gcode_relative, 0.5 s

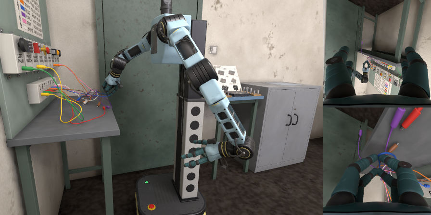R 380 -149 910, 34 -44 -83, 79 61 0, 0, tips 18 -5 132, 19 10 132, -19 5 132, -19 -5 132. L 3 366 723, 64 -67 -39, 68 72 -13, 112, tips 19 66 131, 19 -66 131, -19 -66 131, -19 66 131. Base. Camera 290 1053 1101, -20 -95 -24, -98 20 2

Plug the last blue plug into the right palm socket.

T1 G91 G1 X0.4 Y0.3 Z-0.6 A0.0 B-0.3 C-0.1 S0.1
